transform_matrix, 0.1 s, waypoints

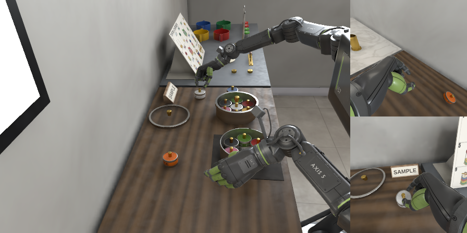R 573 -501 61, 25 55 -80, 90 -43 -1, 13, tips 15 27 124, 15 67 126, 6 43 74, -10 40 66, -22 39 59. L 492 239 186, 61 -46 -64, -61 -79 -1, 13, tips 15 -27 124, 15 -66 125, 7 -44 74, -10 -40 66, -21 -39 60. Base. Camera 466 875 778, 15 -83 -54, -99 -13 -7
right matrix: 0.345 0.904 0.252 0.573 0.718 -0.427 0.550 -0.501 0.605 -0.009 -0.797 0.061; gripper: 0.013; thumb: 0.015 0.027 0.124; index: 0.015 0.067 0.126; middle: 0.006 0.043 0.074; ring: -0.010 0.040 0.066; little: -0.022 0.039 0.059
left matrix: 0.505 -0.609 0.612 0.492 -0.397 -0.793 -0.462 0.239 0.766 -0.010 -0.642 0.186; gripper: 0.013; thumb: 0.015 -0.027 0.124; index: 0.015 -0.066 0.125; middle: 0.007 -0.044 0.074; ring: -0.010 -0.040 0.066; little: -0.021 -0.039 0.060
base: 0.000 0.000 0.000

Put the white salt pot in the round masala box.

right matrix: 0.339 0.908 0.245 0.576 0.720 -0.418 0.554 -0.496 0.605 -0.012 -0.796 0.057; index: 0.015 0.066 0.126; middle: 0.006 0.044 0.072; little: -0.021 0.039 0.058
left matrix: 0.504 -0.609 0.612 0.491 -0.397 -0.793 -0.462 0.239 0.767 -0.010 -0.642 0.186
